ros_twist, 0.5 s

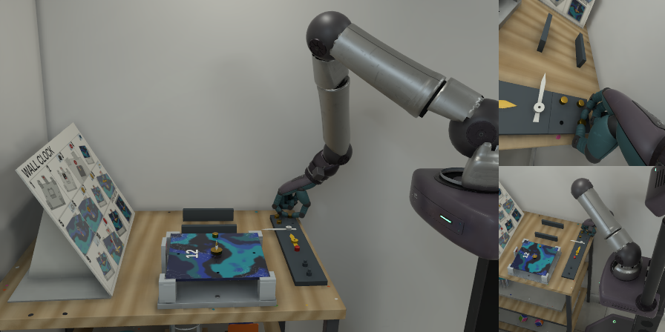R 334 -379 849, 0 0 -100, 90 -44 0, 2, tips 18 34 106, 19 58 108, 7 44 71, -10 40 63, -21 40 57. Base. Camera 599 789 1352, -12 -95 -28, -99 11 4

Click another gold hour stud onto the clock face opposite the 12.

twist: {linear: {x: 0.011, y: 0.023, z: 0.086}, angular: {x: 0.00, y: 0.00, z: 0.00}}
gripper: {position: 0.000}
thumb: {thumb_x: 0.000, thumb_y: 0.002, thumb_z: 0.000}
index: {index_x: 0.000, index_y: -0.003, index_z: -0.001}
middle: {middle_x: 0.000, middle_y: 0.000, middle_z: -0.010}
ring: {ring_x: 0.000, ring_y: 0.001, ring_z: -0.009}
little: {little_x: -0.001, little_y: 0.000, little_z: -0.004}
cmd_vel: {linear: {x: 0.000, y: 0.000}, angular: {z: 0.000}}
